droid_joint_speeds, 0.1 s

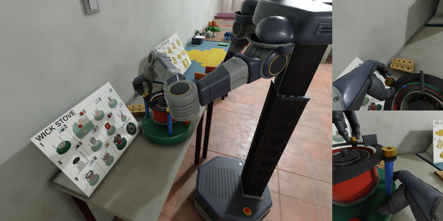R joints 59 22 -134 106 -37 -84 133, 378 -10 71, 44 42 -80, 75 -66 6, 76, tips 16 1 125, 23 92 126, 6 93 125, -10 41 66, -21 39 59. L joints 33 78 -89 92 56 -61 38, 547 52 210, 0 0 -100, -89 45 0, 32, tips 15 -23 124, 24 -70 125, 6 -70 125, -10 -40 65, -21 -39 59. Torso joints 630. Base. Camera 265 828 700, 18 -78 -59, -98 -20 -4

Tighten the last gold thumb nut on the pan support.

[0.00, 0.00, 0.00, 0.00, 0.00, 0.00, 0.00, 0.22, 0.000, 0.000, 0.000, 0.000, 0.000, 0.000, 0.000, 0.000, 0.000, 0.000, 0.000, 0.000, 0.000, 0.000, 0.000, -0.60, -0.12, 0.15, -0.08, -0.84, -1.32, 2.06, 0.67, 0.000, 0.000, 0.000, 0.000, 0.000, 0.000, 0.000, 0.000, 0.000, 0.000, 0.000, 0.000, 0.000, 0.000, 0.000, -0.001, 0.000, 0.000, 0.00]
